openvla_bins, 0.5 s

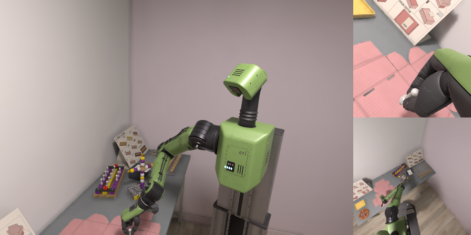R -209 515 960, -6 96 26, -98 -1 -19, 0, tips 15 37 124, 16 57 125, 6 45 63, -10 43 56. Base. Camera 895, 6 -96 -26

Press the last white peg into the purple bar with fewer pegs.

128 127 128 128 128 128 0 128 128 128 128 128 128 128 128 128 128 128 128 145 126 68
